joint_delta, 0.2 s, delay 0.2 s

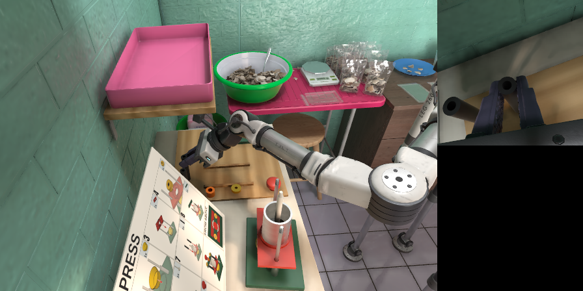R joints -36 81 94 99 142 54 -58, 899 -189 87, 73 -27 -63, -35 -94 -1, 16. Torso joints 608. Base. Camera 919 444 678, -15 -74 -65, -97 23 -5

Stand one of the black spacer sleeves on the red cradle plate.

R494539476521454521505492 B500500500
